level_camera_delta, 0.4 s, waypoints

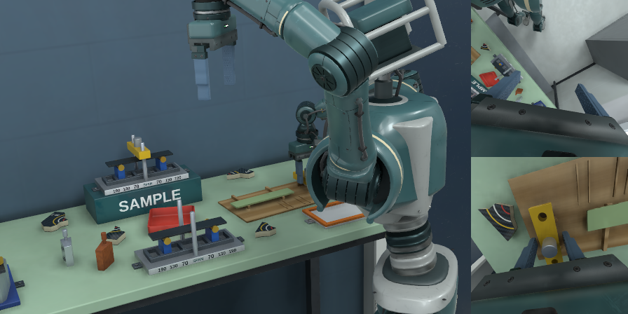R 183 748 1975, 0 100 0, -88 0 -48, 50. L -48 267 1196, 0 100 0, -36 0 -93, 110. Base. Camera 1688, -2 32 95, 100 6 0

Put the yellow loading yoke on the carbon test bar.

R500500500500499500460 L500500500 B500500500
